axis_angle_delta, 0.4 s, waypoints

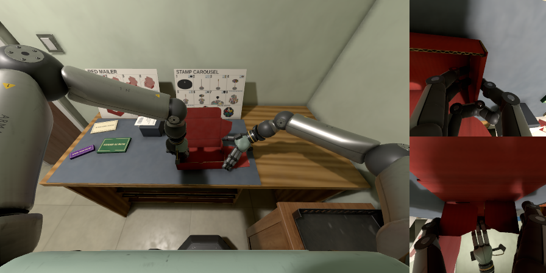R 535 -90 48, -7 78 -62, -99 -13 -4, 126, tips 0 -77 143, 23 85 141, 0 85 141, -23 90 139. L 521 132 55, 20 14 -97, -8 99 13, 10, tips 0 8 144, 23 -24 148, 0 -19 147, -23 22 97. Base. Head 0 48. Camera 135 -3 611, 67 0 -75, 0 -100 0

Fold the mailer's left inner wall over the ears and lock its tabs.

right position: 0.0 0.4 0.0; rotation: -0.70 -0.66 -0.29 0.2; thumb: 0.0 0.2 0.1; index: 0.0 0.0 0.0; middle: 0.0 0.0 0.0; ring: 0.0 -0.4 0.3
left position: -0.1 0.1 -0.9; rotation: -0.95 -0.12 -0.28 2.3; gripper: 1.5; thumb: 0.0 0.8 0.3; index: 0.0 0.0 0.0; middle: 0.0 0.5 -0.1; ring: 0.0 0.0 0.0
base: 0.0 0.0 -0.1
head: -0.5 0.1
